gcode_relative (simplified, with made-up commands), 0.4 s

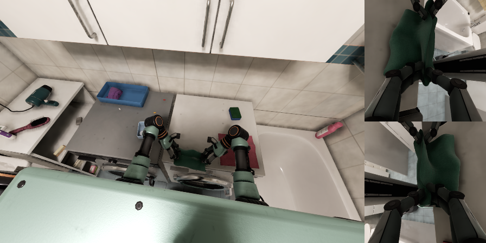R 351 -72 918, -39 57 -72, 87 -2 -49, 2, tips 0 -8 144, 12 9 147, -12 12 145. L 350 73 916, -39 -53 -75, -88 -1 47, 3, tips 0 9 144, 12 -10 146, -12 -12 145. Base. Head 9 57. Camera 121 11 1642, 53 8 -84, 15 -99 0

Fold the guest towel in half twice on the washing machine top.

T1 G91 G1 X-1.3 Y-0.4 Z-1.8 A-0.4 B0.1 C-0.1 S0.0
T2 G91 G1 X-0.9 Y-0.3 Z-1.5 A0.0 B0.0 C0.0 S0.0
